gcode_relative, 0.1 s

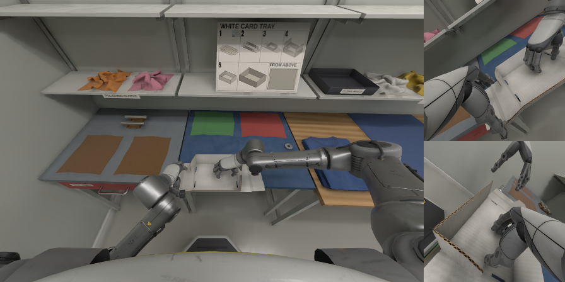R 470 -74 18, 0 0 -100, 0 100 0, 59, tips 12 13 134, 25 89 135, 6 88 135, -11 89 132. L 404 138 96, 6 -10 -99, -100 7 -6, 104, tips 9 10 133, 25 -112 135, 7 -113 135, -11 -113 131. Base. Head 0 50. Camera 128 0 709, 64 0 -77, 0 -100 0

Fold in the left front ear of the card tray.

T1 G91 G1 X0.0 Y0.0 Z0.0 A0.0 B0.0 C0.0 S61.3
T1 M100 (middle) 0.1 1.0 0.0
T2 G91 G1 X-0.4 Y-2.4 Z-5.4 A-0.4 B-3.7 C-0.2 S103.2
